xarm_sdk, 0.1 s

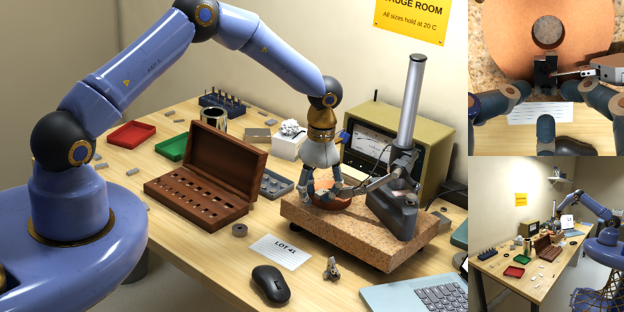R 583 -172 121, 1 0 -100, -50 -87 0, 30, tips 0 -23 147, 20 12 146, -20 12 147. Base. Camera -498 -943 942, 63 60 -48, 70 -71 3
arm.set_servo_cartesian([583.1, -172.3, 121.3, -179.8, -0.3, -30.0])
arm.set_gripper_position(182)
arm.move_thumb(0.0, -23.1, 146.7)
arm.move_index(20.1, 11.6, 146.5)
arm.move_middle(-20.3, 11.6, 146.5)
base.move(0.0, 0.0, 0.0)

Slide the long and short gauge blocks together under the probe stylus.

arm.set_servo_cartesian([582.2, -172.5, 112.7, -179.9, -0.2, -30.0])
arm.set_gripper_position(186)
arm.move_thumb(0.0, -23.5, 146.8)
arm.move_index(20.6, 11.7, 147.0)
arm.move_middle(-20.7, 11.7, 146.9)
